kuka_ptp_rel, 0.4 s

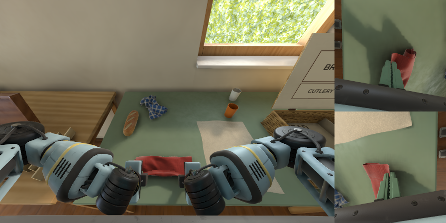R joints 93 26 -102 139 39 -101 23, 324 -82 32, 40 0 -91, -91 1 -40, 2. L joints 98 31 -106 142 39 -97 23, 327 111 34, 40 0 -92, 92 0 40, 2. Torso joints 421. Base. Head 0 45. Camera 188 0 531, 71 0 -70, 0 -100 0

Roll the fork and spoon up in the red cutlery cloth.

R: PTP_REL {A1 -0.48, A2 -0.96, A3 -3.21, A4 0.35, A5 -3.31, A6 -0.32, A7 2.37}
R: GRIP(0.3)
L: PTP_REL {A1 -1.02, A2 -1.21, A3 -3.28, A4 0.46, A5 -4.42, A6 -0.99, A7 2.54}
L: GRIP(3.8)
